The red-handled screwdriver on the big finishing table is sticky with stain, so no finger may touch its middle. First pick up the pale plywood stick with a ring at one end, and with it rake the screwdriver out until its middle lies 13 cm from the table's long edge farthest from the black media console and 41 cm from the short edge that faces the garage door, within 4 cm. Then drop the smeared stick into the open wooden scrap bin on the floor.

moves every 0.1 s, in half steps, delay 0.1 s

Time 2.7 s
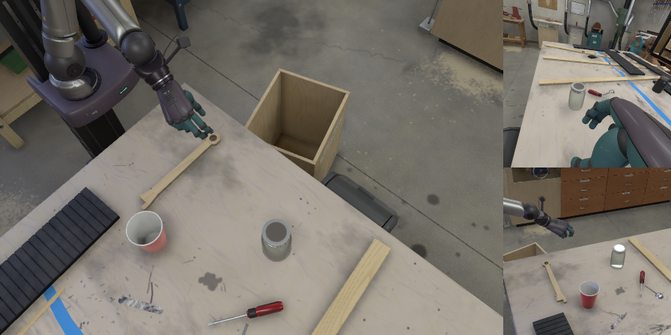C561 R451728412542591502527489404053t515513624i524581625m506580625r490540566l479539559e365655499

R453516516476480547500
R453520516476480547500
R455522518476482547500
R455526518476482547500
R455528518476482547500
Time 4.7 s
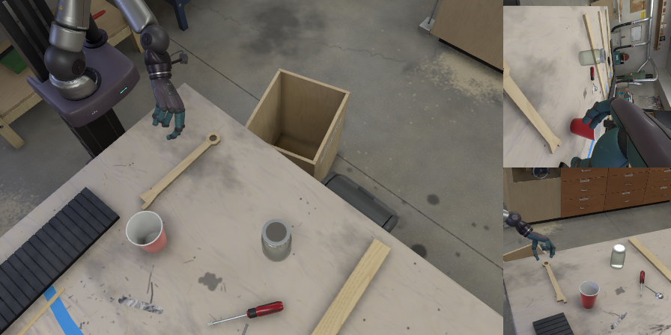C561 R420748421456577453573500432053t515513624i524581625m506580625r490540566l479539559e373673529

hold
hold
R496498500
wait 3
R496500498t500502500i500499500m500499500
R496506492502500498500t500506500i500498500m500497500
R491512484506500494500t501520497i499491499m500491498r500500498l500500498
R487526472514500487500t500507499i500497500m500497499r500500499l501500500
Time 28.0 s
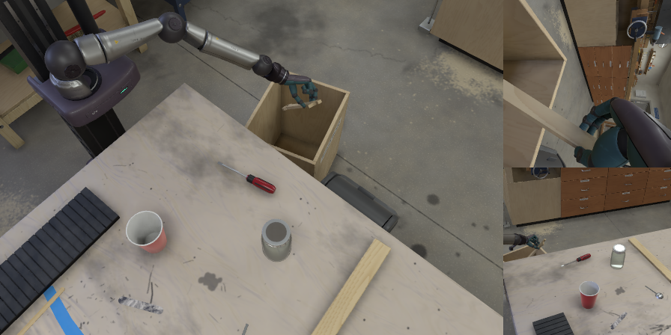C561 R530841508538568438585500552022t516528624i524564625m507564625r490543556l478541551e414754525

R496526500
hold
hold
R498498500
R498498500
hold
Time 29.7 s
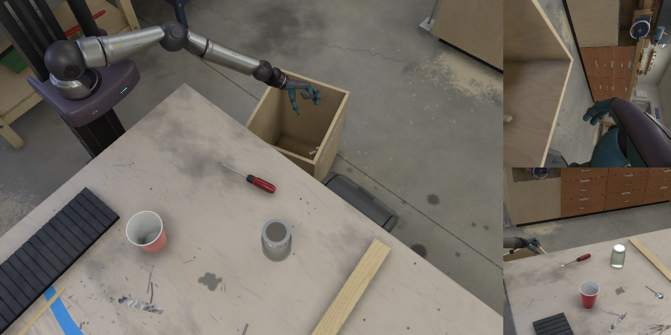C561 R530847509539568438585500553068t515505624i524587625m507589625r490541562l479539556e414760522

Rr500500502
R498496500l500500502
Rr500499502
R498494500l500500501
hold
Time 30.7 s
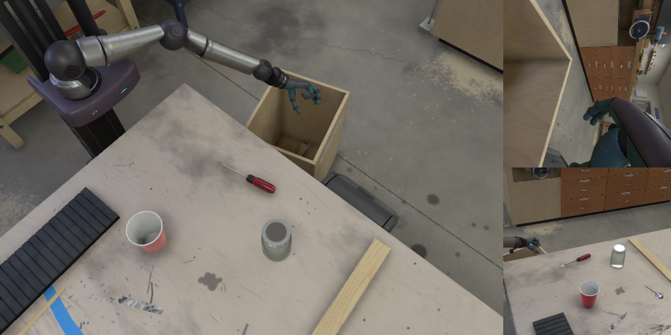C561 R530845508539568438585500553067t515506624i524588625m507588625r490540566l478539559e414759523

R498388500
R496368500502500502500
R496362500504500502500
R496366502
R496388500
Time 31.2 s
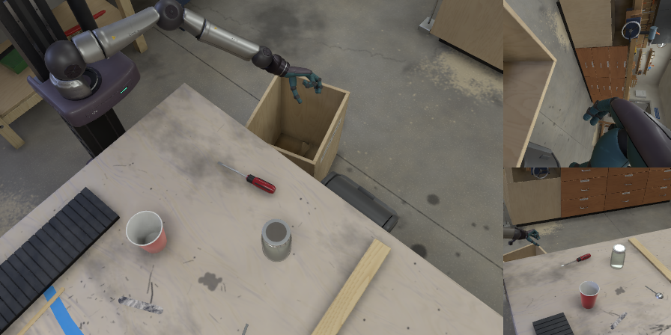C561 R530825508538569439585500553067t515506624i524588625m507588625r490540566l478539559e414739527

R498414500502500502500
R498442498
hold
hold
hold
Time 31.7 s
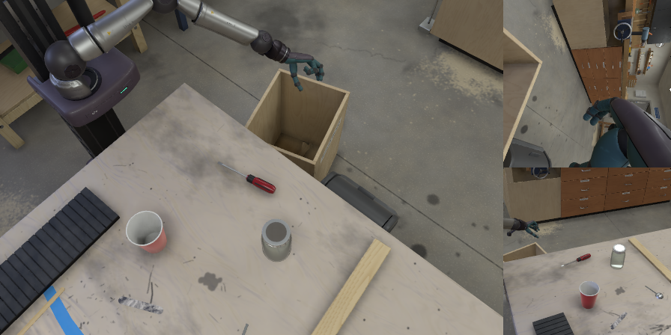C561 R530810508538571440585500553067t515506624i524588625m507588625r490540566l478539559e414723526

hold
hold
hold
hold
hold
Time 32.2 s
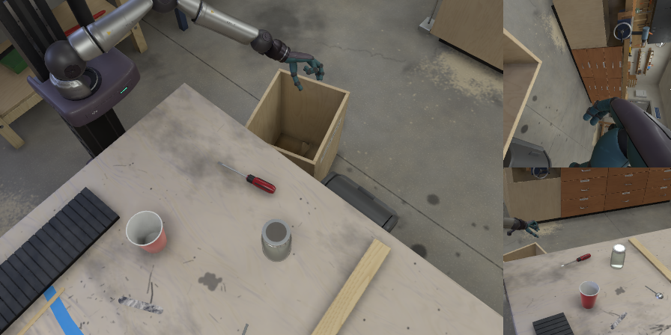C561 R530809508537571440585500553067t515506624i524588625m507588625r490540566l478539559e414722525

hold
hold
hold
hold
hold
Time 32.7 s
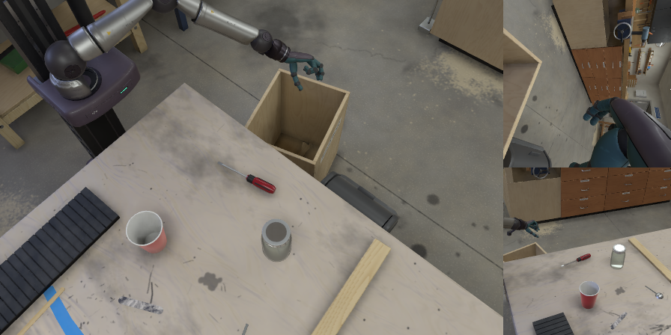C561 R530809508537571440585500553067t515506624i524588625m507588625r490540566l478539559e414722525

done
